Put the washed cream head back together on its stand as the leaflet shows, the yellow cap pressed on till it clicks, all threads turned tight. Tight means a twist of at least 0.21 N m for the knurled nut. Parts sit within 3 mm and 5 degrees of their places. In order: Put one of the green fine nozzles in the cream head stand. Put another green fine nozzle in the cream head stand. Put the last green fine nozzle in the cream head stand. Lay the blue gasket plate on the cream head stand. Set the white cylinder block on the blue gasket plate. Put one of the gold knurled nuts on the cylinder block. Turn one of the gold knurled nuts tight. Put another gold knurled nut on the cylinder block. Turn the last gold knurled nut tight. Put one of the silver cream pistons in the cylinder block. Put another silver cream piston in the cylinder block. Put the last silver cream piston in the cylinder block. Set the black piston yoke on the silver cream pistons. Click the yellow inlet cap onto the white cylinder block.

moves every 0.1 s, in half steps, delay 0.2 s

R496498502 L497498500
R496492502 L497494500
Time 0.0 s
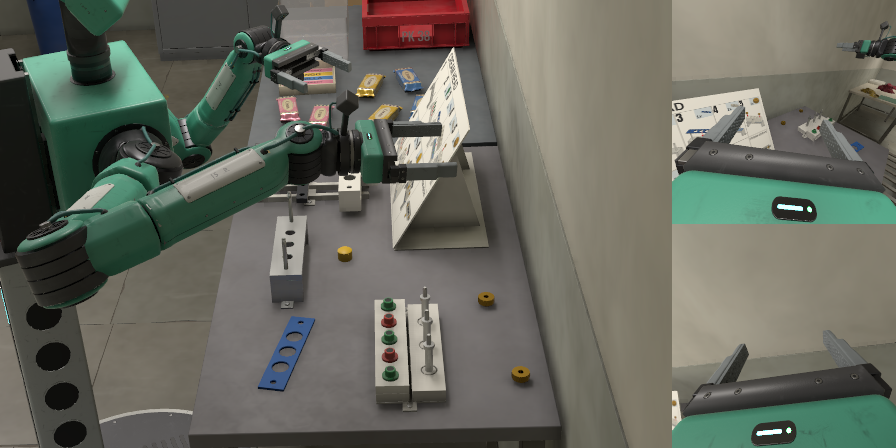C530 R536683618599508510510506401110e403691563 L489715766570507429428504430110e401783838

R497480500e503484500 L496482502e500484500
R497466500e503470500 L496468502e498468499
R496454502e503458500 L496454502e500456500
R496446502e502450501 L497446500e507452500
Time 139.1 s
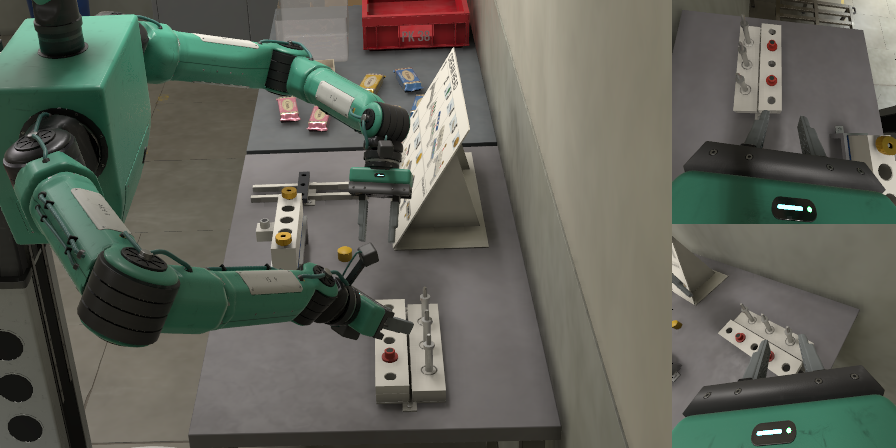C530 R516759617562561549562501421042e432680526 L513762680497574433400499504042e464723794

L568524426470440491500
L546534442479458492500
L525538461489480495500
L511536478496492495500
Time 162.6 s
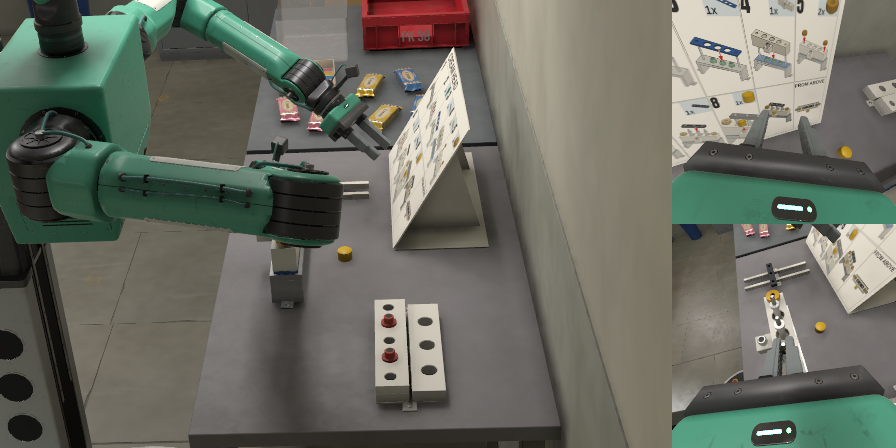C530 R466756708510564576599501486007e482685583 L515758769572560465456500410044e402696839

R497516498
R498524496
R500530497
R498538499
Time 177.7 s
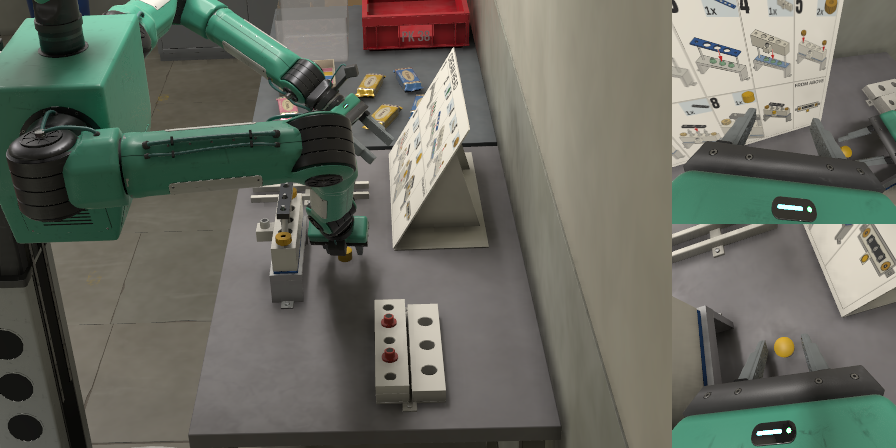C530 R493794728509579561599501485050e487686627 L514758769572559464456500410079e403694839

hold
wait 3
R498496496
hold
hold
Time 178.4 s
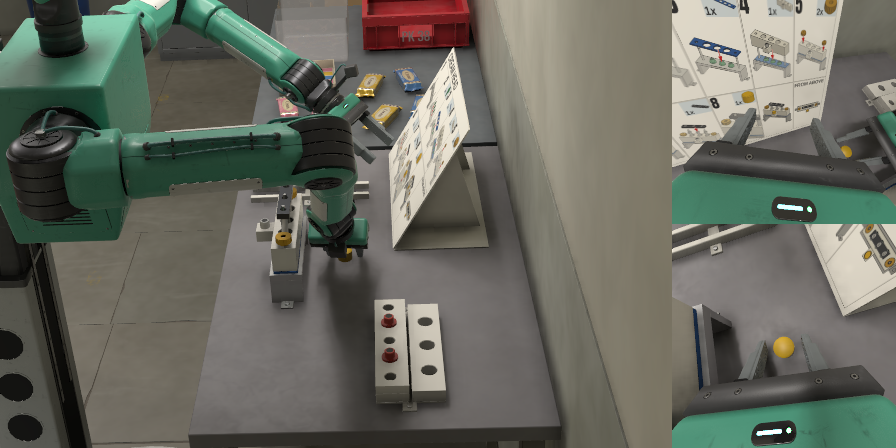C530 R493794728509579561599501485050e487686627 L514758768572559464456500410079e403694839

hold
R498498499500498500460
R498498499500498500460
R497498498500500500460
hold
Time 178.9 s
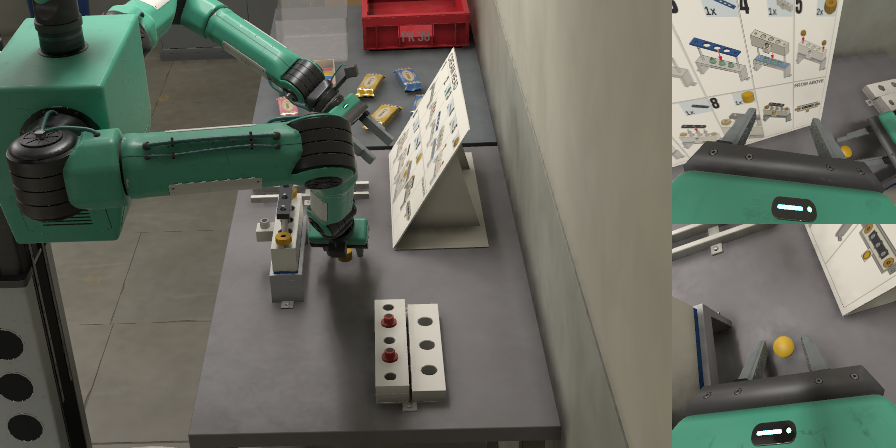C530 R494794728508579561599501486031e487685628 L514758768572559464456500410079e403694839

R497486498
R497464498
R498438499
R498420499
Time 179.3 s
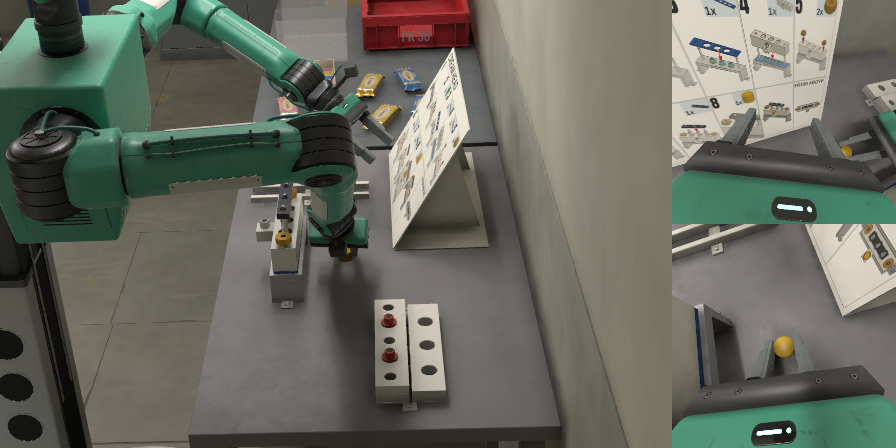C530 R493792728508579561599501486027e487682627 L514758768572559464456500410079e403694839

R498410499500510500500e493428490
R500402497500526500500
R499398494500538500500
R496394492501544498500
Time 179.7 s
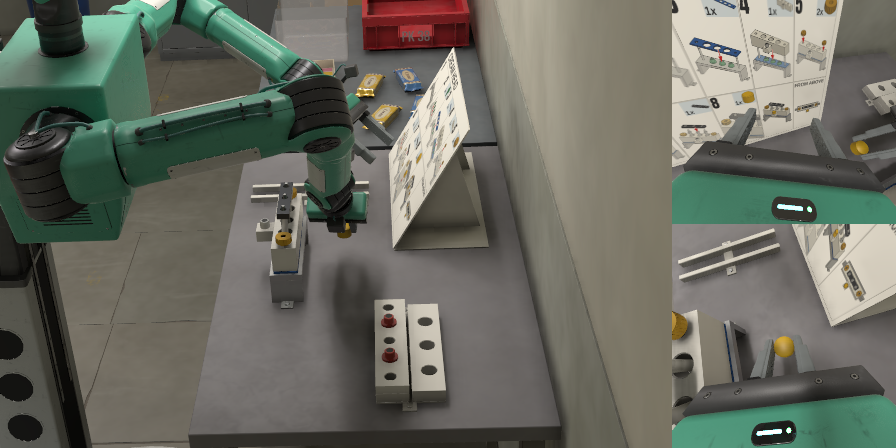C530 R494775728512579560598501480027e486669624 L514758769572559464456500410079e403695839

R490394493501546498500
R482396494500546500500
R471402492500546500500
R457412488500546500500
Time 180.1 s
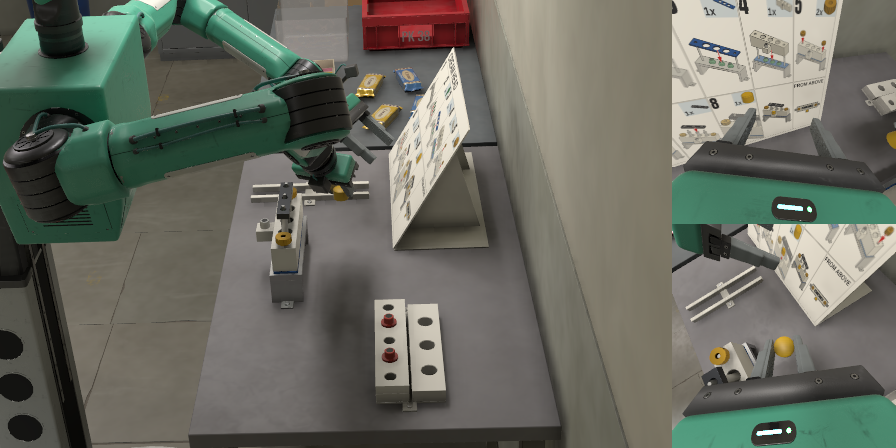C530 R493753727530579554587501450027e484661618 L514757768572559464456500410079e403695839

R442432485500544500500
R430458481500540500500
R418486480500540500500
R409514479500542500500
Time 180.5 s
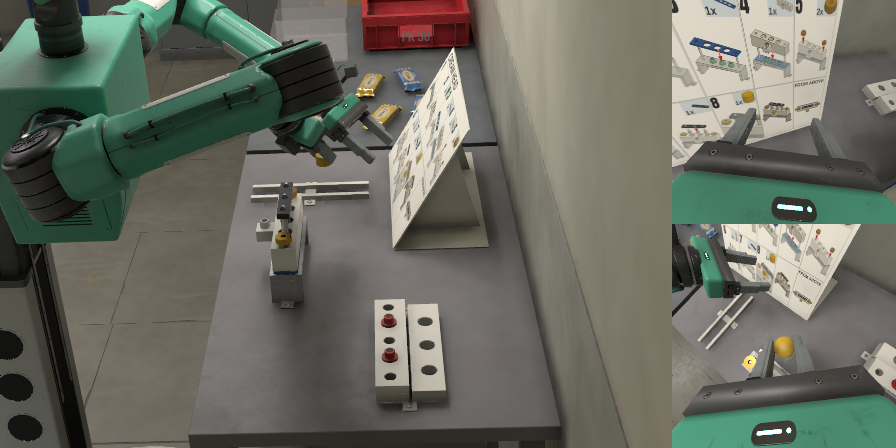C530 R483736725546579541566501425027e481652623 L514758768572559464456500410079e403695839

R411540480500546500500
R422560481500546500500
R440576481500546500500
R457588484500546500500e502612573
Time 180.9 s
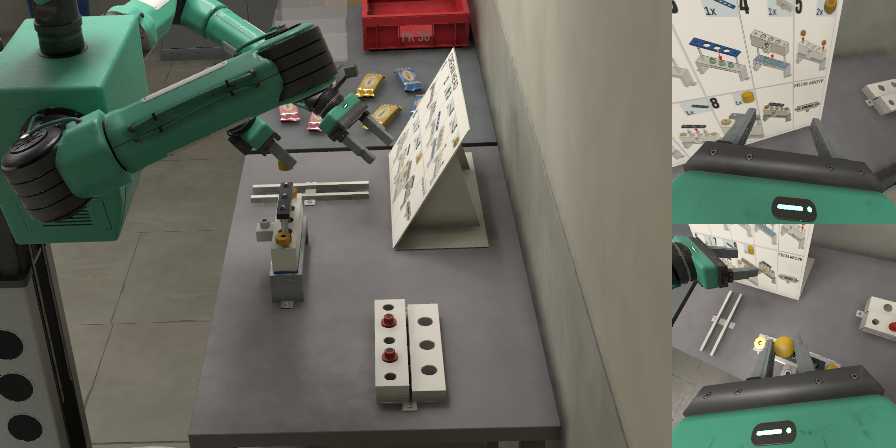C530 R465741721556579525539501408027e480657641 L514758768572559464456500410079e403695839

R475584487500540500500e510640541
R487566491500530500500e505612524
R495540494500520500500e499562514 Le503500500
R495518496
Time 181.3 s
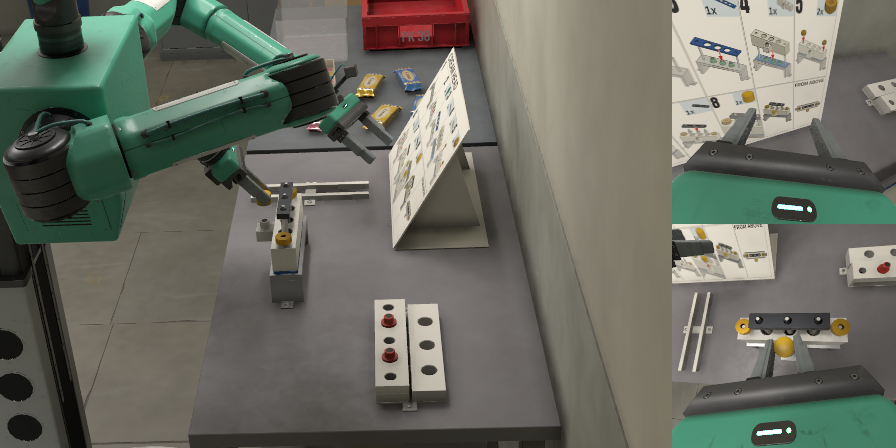C530 R457759718561579506509501400027e480680652 L514758769572559464456500410079e403694839

R496504499500502500500
hold
hold
R501504496
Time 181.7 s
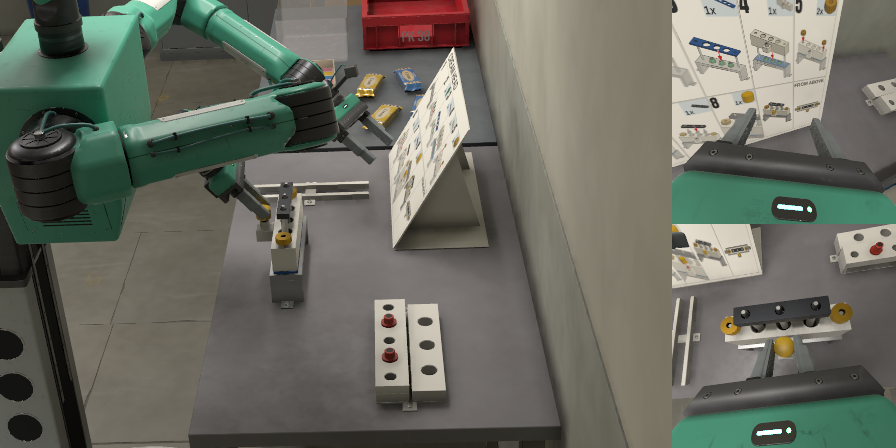C530 R456762718562579502503500400027e480683653 L514757769572559464456500410079e403695839

R501510496
R500514497
R497518498
R497520498e500520500
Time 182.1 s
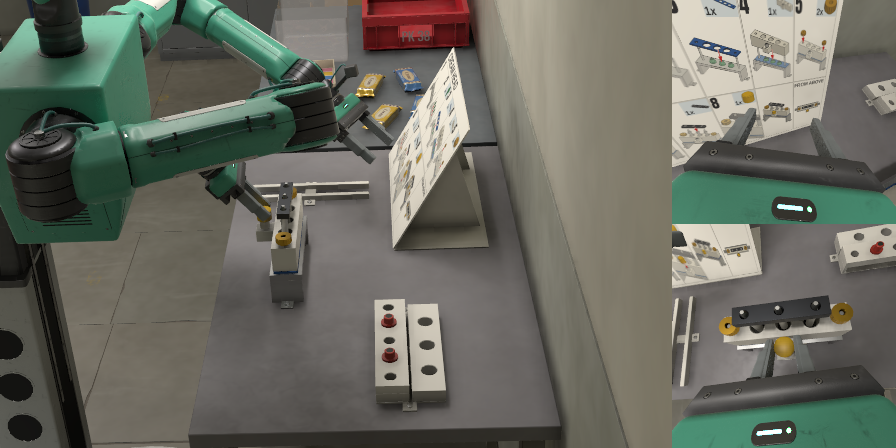C530 R457764717562579502503500400027e480684653 L514758768572559464456500410079e403695839

R498520499e503534492
R498520499e503540490
R498522499e502532494
R500522497e502522494
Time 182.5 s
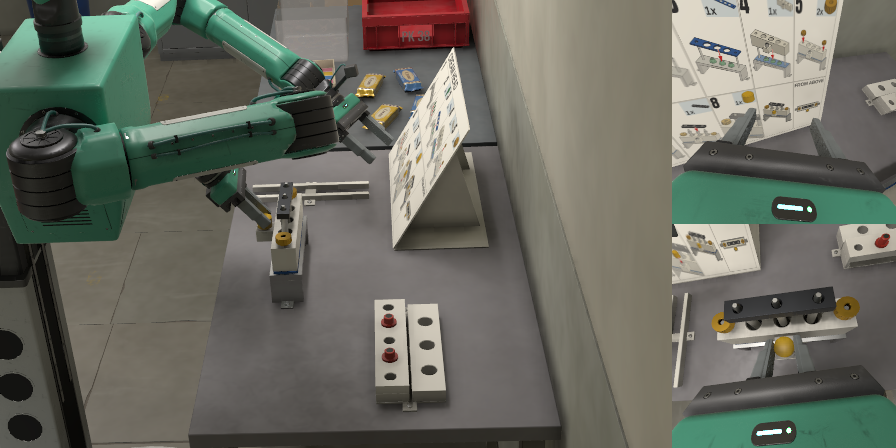C530 R457768717562579502503500400027e480690653 L514757768572559464456500410079e403694839

Re501518496
hold
hold
hold
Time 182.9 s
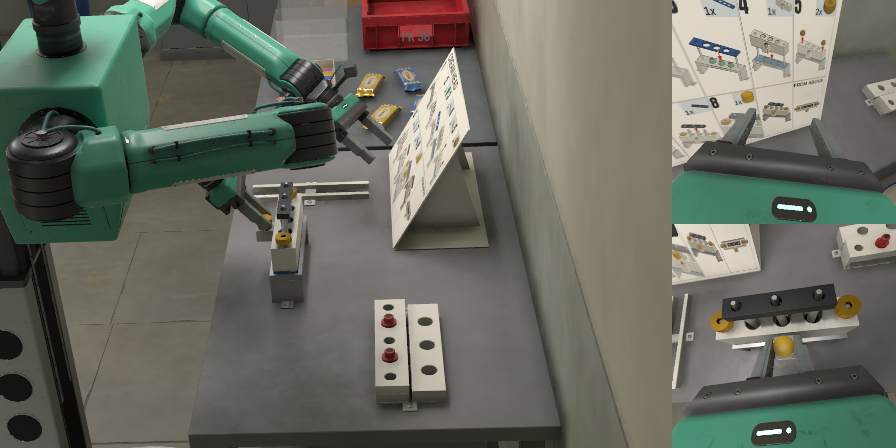C530 R457768717563578502503500400028e480691653 L514757768572559464456500410079e403694839

R500508497
R500500497
R500496497
hold
R500494497
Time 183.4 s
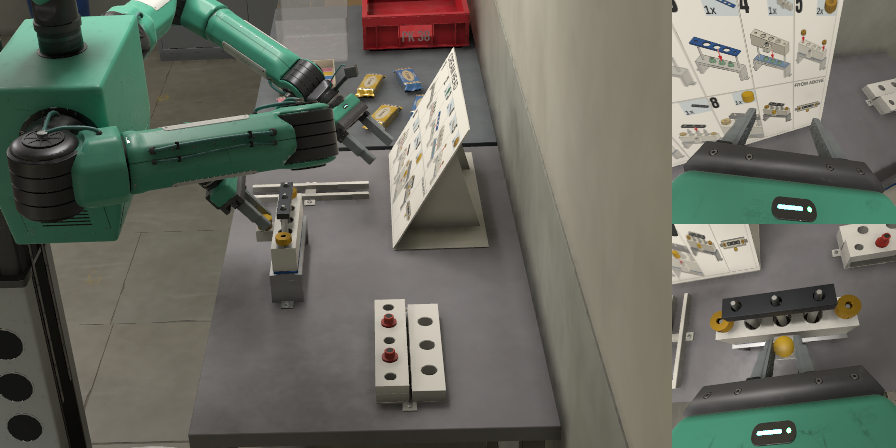C530 R457768717562578502503500400027e480691652 L514758769572559464456500410079e403695839

hold
hold
R500494497500500500529
hold
hold
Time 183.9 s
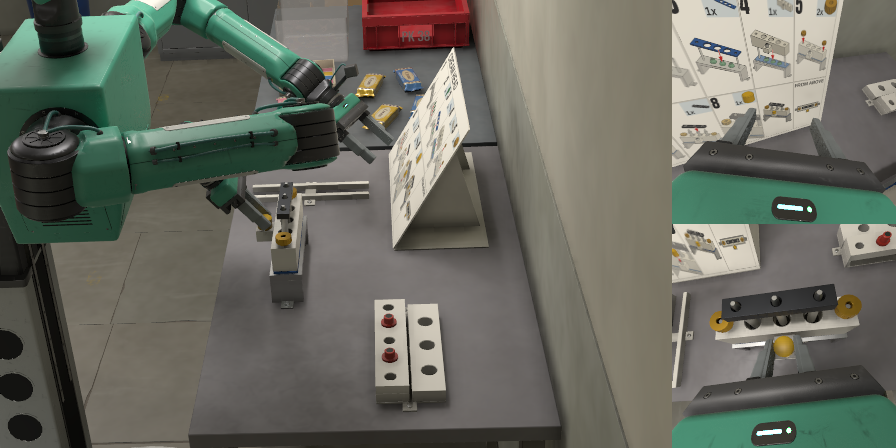C530 R457768717561579502503500400027e480691652 L514757769572559464456500410079e403695839

hold
R496496499
R484478498500500503500
R472456495501500506500
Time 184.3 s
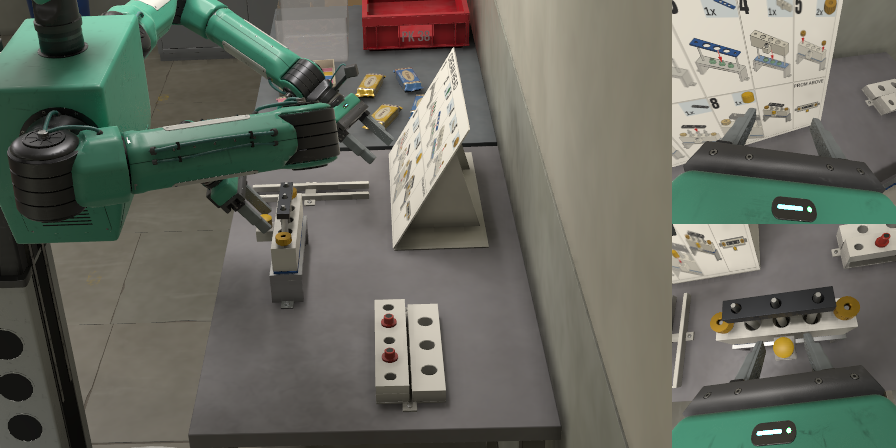C530 R457768717561579502503500400056e481691652 L514758768572559464456500410079e403695839

R463434483500500517500
R458422470498500530500
R458418455499500539500
R462426443499500539500
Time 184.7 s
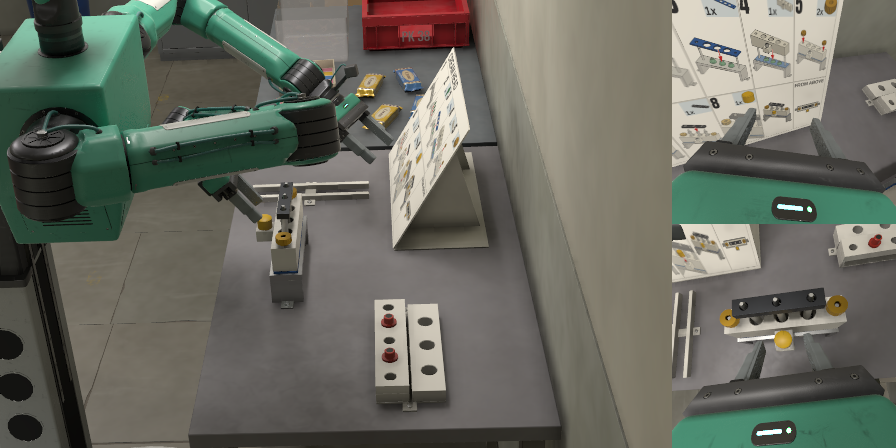C530 R451757715554584502503500400056e483687646 L514758769572559464456500410079e403695839

R462450443498500533500e516484433
R465478453498500523500e508472454 Le503498500
R478492472498500513500e502480480
Re501492491 Le503504500
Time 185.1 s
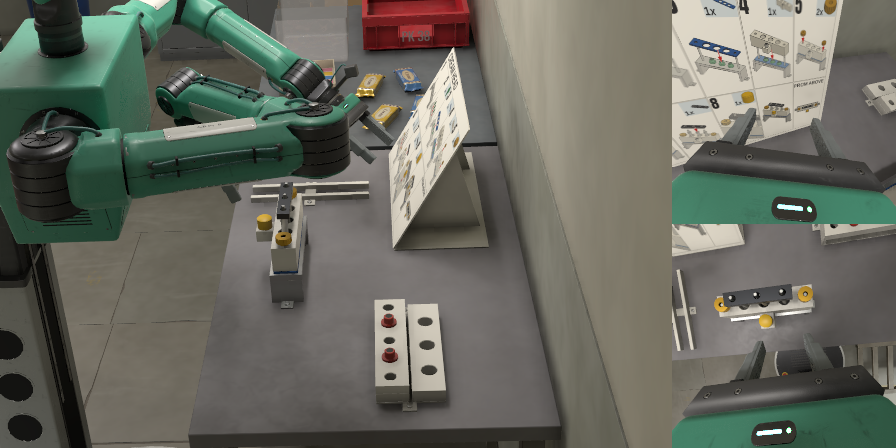C530 R443744705531595502503501400056e486683633 L514757768572559464456500410079e403694839

hold
hold
hold
R497500498
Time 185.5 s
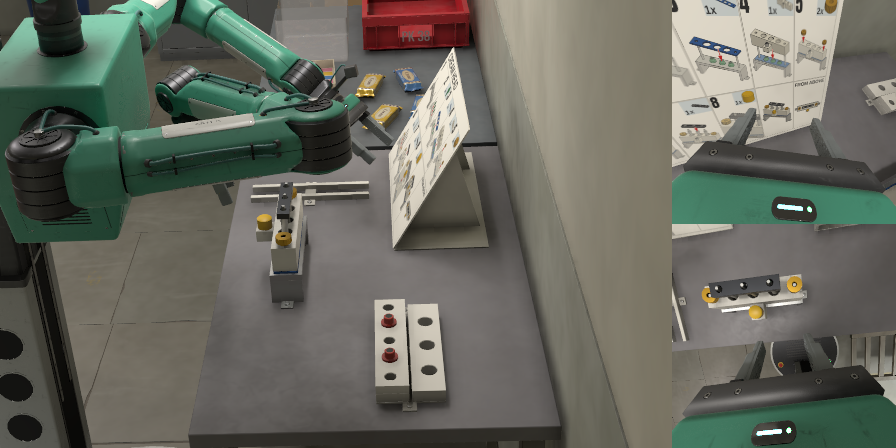C530 R442744703527596501503500400056e486682632 L514758769572559464456500410079e403694839

R497502498
R497502498
hold
hold
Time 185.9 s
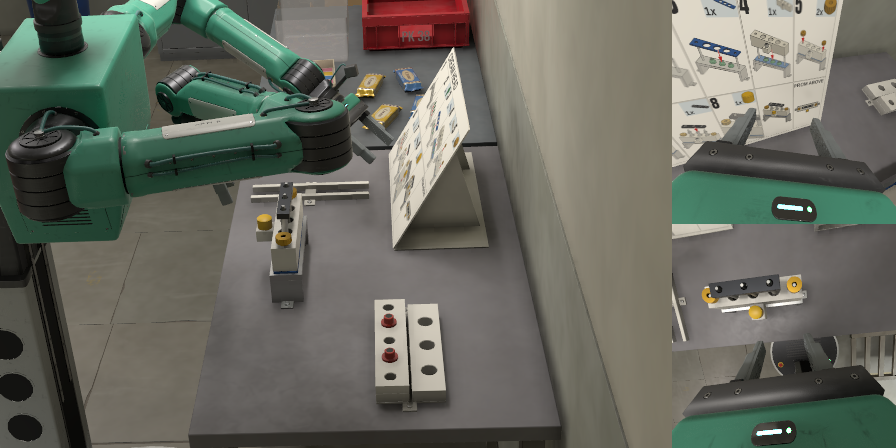C530 R441744702527596501503500400056e486682632 L514758768572559464456500410079e403694839

hold
hold
hold
hold
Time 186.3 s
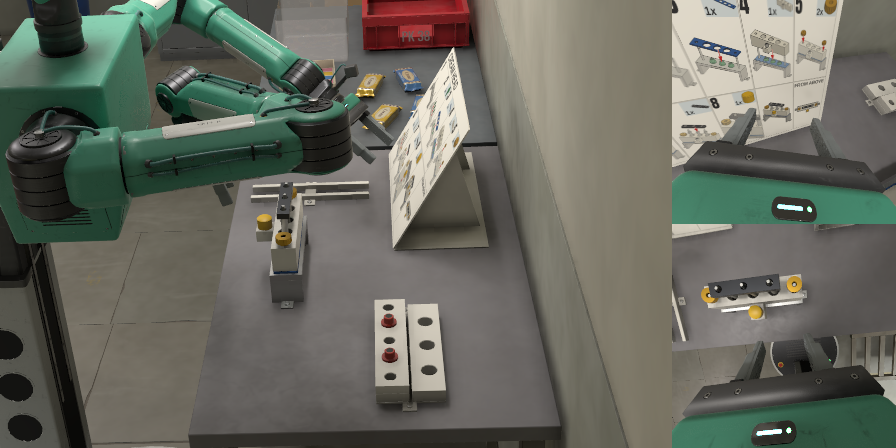C530 R441744702527596501503500400056e486682632 L514758768572559464456500410079e403694839

hold
hold
hold
hold
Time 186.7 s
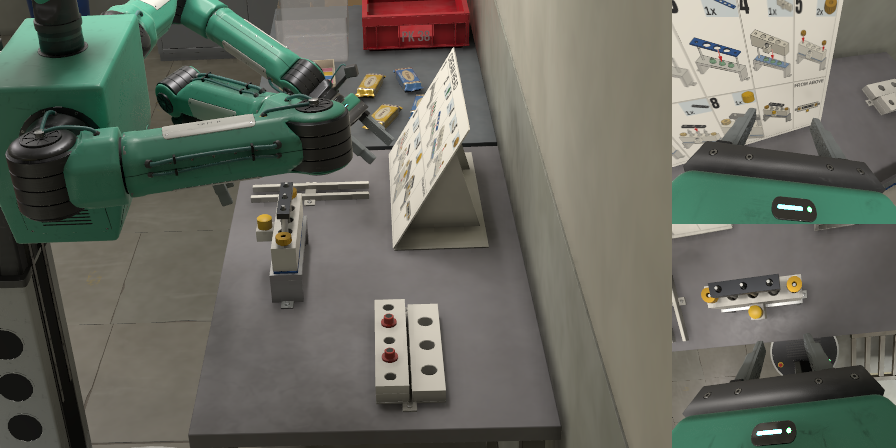C530 R441744702527596501503500400056e486682632 L514758768572559464456500410079e403694839

done
